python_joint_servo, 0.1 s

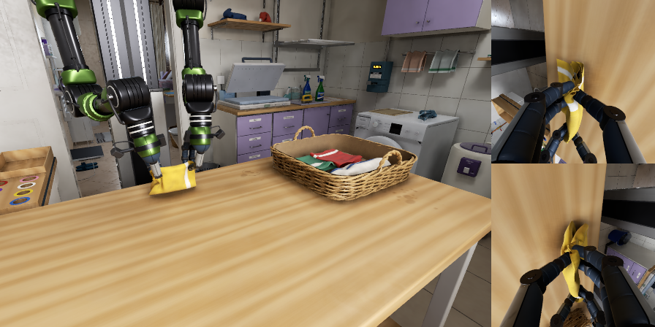R joints -15 11 93 6 -89 -158, 476 -60 973, -46 20 -86, -88 -1 47, 0, tips 0 -8 146, 12 7 147, -12 7 148. L joints -19 13 92 1 -91 -156, 477 43 976, -46 -12 -88, 88 1 -47, 0, tips 0 7 146, 12 -7 148, -12 -7 148. Torso joints 773. Base. Camera 1187 -195 1263, -79 49 -36, 53 85 0
right.servo_j([-0.259, 0.189, 1.628, 0.101, -1.561, -2.762])
right.gripper.move(0.000)
right.move_thumb(0.000, -0.008, 0.146)
right.move_index(0.012, 0.007, 0.147)
right.move_middle(-0.012, 0.007, 0.148)
left.servo_j([-0.334, 0.221, 1.602, 0.014, -1.586, -2.728])
left.gripper.move(0.000)
left.move_thumb(0.000, 0.007, 0.146)
left.move_index(0.012, -0.007, 0.148)
left.move_middle(-0.012, -0.007, 0.148)
torso.move(0.773)
base.move(0.000, 0.000, 0.000)

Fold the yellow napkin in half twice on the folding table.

right.servo_j([-0.251, 0.234, 1.540, 0.101, -1.540, -2.772])
right.move_thumb(0.000, 0.010, 0.137)
right.move_index(0.012, -0.007, 0.141)
right.move_middle(-0.012, -0.010, 0.140)
left.servo_j([-0.317, 0.264, 1.511, 0.030, -1.555, -2.742])
left.move_thumb(0.000, -0.010, 0.137)
left.move_index(0.012, 0.009, 0.141)
left.move_middle(-0.012, 0.008, 0.141)
